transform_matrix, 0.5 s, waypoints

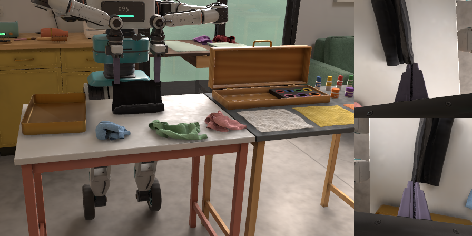R 335 -63 132, 0 1 -100, 100 -1 0, 2. L 336 121 132, 0 0 -100, -100 2 0, 2. Base. Camera 2111 -300 618, -90 27 -35, 27 96 3
right matrix: 0.013 1.000 -0.004 0.335 1.000 -0.013 0.008 -0.063 0.008 -0.004 -1.000 0.132; gripper: 0.002
left matrix: -0.018 -1.000 0.001 0.336 -1.000 0.018 0.003 0.121 -0.003 -0.001 -1.000 0.132; gripper: 0.002
base: 0.000 0.000 0.000

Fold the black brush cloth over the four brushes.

right matrix: 0.013 1.000 -0.002 0.378 1.000 -0.013 0.005 -0.066 0.005 -0.002 -1.000 0.144; gripper: 0.000
left matrix: -0.019 -1.000 0.004 0.381 -1.000 0.019 0.005 0.119 -0.005 -0.004 -1.000 0.143; gripper: 0.000
